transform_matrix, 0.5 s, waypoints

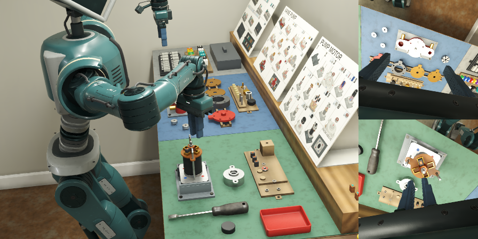R 343 -257 187, 1 0 -100, -54 84 0, 16. L 327 349 303, 0 0 -100, 0 100 0, 110. Base. Camera 153 -1460 845, 10 89 -45, 98 -15 -8
right matrix: -0.840 -0.543 0.006 0.343 -0.543 0.840 0.001 -0.257 -0.006 -0.002 -1.000 0.187; gripper: 0.016
left matrix: -1.000 0.000 0.001 0.327 0.000 1.000 0.001 0.349 -0.001 0.001 -1.000 0.303; gripper: 0.110
base: 0.000 0.000 0.000

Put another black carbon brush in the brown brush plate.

right matrix: -0.999 -0.053 0.002 0.506 -0.053 0.999 -0.001 -0.226 -0.002 -0.002 -1.000 0.090
left matrix: -1.000 0.000 0.000 0.327 0.000 1.000 0.000 0.349 0.000 0.000 -1.000 0.303
